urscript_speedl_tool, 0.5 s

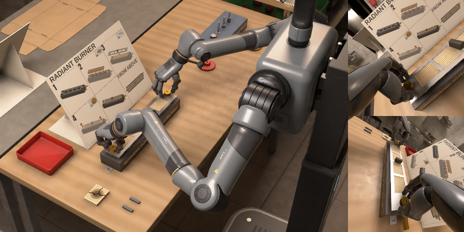R -24 1373 1591, -1 100 2, -91 0 -43, 30, tips 17 24 123, 26 70 125, 6 70 124, -13 40 66. L -207 1372 1303, 0 100 1, 78 1 -63, 31, tips 17 -23 124, 26 -70 124, 6 -70 124, -13 -40 66. Camera 2277, 0 69 73, 100 0 0

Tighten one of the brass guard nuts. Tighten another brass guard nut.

speedl(in_tool([0.001, -0.005, 0.000, 0.00, 0.01, -1.74]), a=5) # right
rq_move(175) # right
set_thumb([0.000, 0.000, 0.000]) # right
set_index([0.000, 0.000, 0.000]) # right
set_middle([0.000, 0.000, 0.000]) # right
set_ring([0.000, 0.000, 0.000]) # right
speedl(in_tool([-0.002, -0.002, -0.001, 0.00, -0.01, -1.74]), a=5) # left
rq_move(173) # left
set_thumb([0.000, 0.000, 0.000]) # left
set_index([0.000, 0.000, 0.000]) # left
set_middle([0.000, 0.000, 0.000]) # left
set_ring([0.000, 0.000, 0.000]) # left
